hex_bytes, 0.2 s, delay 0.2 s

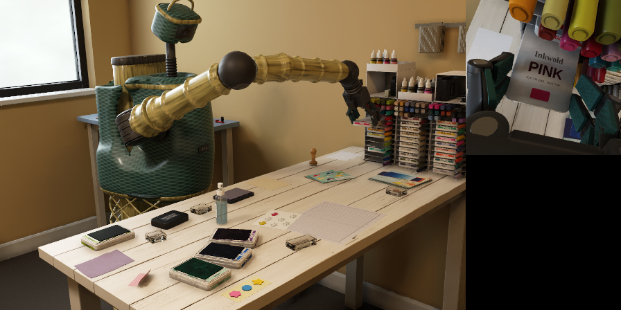R 500 355 1945, 42 81 40, 69 -1 -72, 83. Base. Camera 542, -1 24 97, 100 3 0

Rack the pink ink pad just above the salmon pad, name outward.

8068038038008008001E7800800800
